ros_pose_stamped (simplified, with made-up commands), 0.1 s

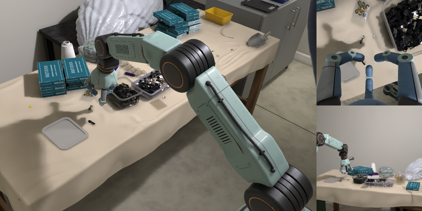R 449 -512 85, 18 -20 -96, -92 31 -24, 26, tips 0 -21 133, 18 11 132, -18 11 133. Camera 315 438 796, -7 -78 -62, -100 4 7
pose: {position: {x: 0.4485, y: -0.5117, z: 0.0847}, orientation: {x: -0.573, y: 0.809, z: -0.134, w: 0.018}}
gripper: {position: 0.0263}
thumb: {thumb_x: 0.0000, thumb_y: -0.0210, thumb_z: 0.1329}
index: {index_x: 0.0182, index_y: 0.0108, index_z: 0.1324}
middle: {middle_x: -0.0185, middle_y: 0.0106, middle_z: 0.1326}

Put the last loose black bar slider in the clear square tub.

pose: {position: {x: 0.4700, y: -0.4785, z: 0.0658}, orientation: {x: -0.542, y: 0.832, z: -0.113, w: 0.024}}
gripper: {position: 0.0265}
thumb: {thumb_x: 0.0000, thumb_y: -0.0211, thumb_z: 0.1328}
index: {index_x: 0.0183, index_y: 0.0109, index_z: 0.1323}
middle: {middle_x: -0.0186, middle_y: 0.0107, middle_z: 0.1326}
